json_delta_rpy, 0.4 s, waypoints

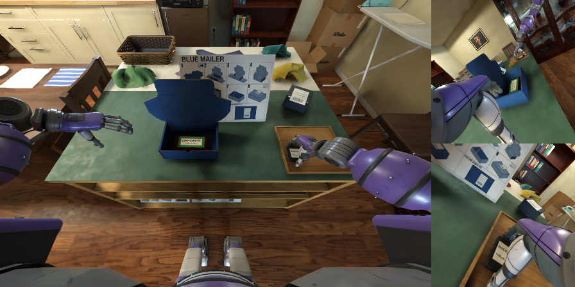R 408 -349 20, 0 0 -100, 100 -5 0, 96, tips 16 -9 124, 21 102 125, 4 102 125, -12 103 122. L 397 361 154, 10 -24 -97, -36 89 -26, 96, tips 15 13 123, 21 -106 124, 4 -107 125, -12 -107 121. Base. Head 0 57. Camera 101 0 578, 54 0 -84, 0 -100 0

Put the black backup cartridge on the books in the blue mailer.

{"right": {"position": {"x": -0.4, "y": -0.4, "z": -0.4}, "rotation": {"roll": -0.1, "pitch": -0.1, "yaw": -0.1}, "grip": 0.81, "thumb": {"thumb_x": -1.0, "thumb_y": 14.0, "thumb_z": 1.0}, "index": {"index_x": 0.0, "index_y": -9.0, "index_z": 0.0}, "middle": {"middle_x": 0.1, "middle_y": -11.7, "middle_z": -0.1}, "ring": {"ring_x": 0.0, "ring_y": -11.0, "ring_z": 0.0}}, "left": {"position": {"x": -0.1, "y": 0.0, "z": 0.0}, "thumb": {"thumb_x": 0.0, "thumb_y": -0.5, "thumb_z": 0.3}, "middle": {"middle_x": 0.3, "middle_y": -0.5, "middle_z": -0.1}, "ring": {"ring_x": 0.0, "ring_y": -0.1, "ring_z": 0.0}}, "base": {"forward": 0.0, "left": 0.1, "turn_left": 0.0}}
